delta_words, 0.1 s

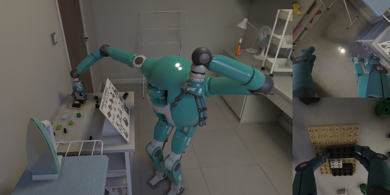R -556 839 1442, 0 100 0, 97 1 -23, 57, tips 0 -37 145, 12 38 146, -12 38 146. L 162 466 681, -16 97 -15, -68 0 74, 126, tips 0 75 145, 12 -74 147, -12 -74 147. Base. Camera 1618, 0 49 87, 100 1 0

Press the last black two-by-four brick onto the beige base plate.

R right 1 tipaway 0 close 3t500499500i500501500m500501500 L left 1 B500500500
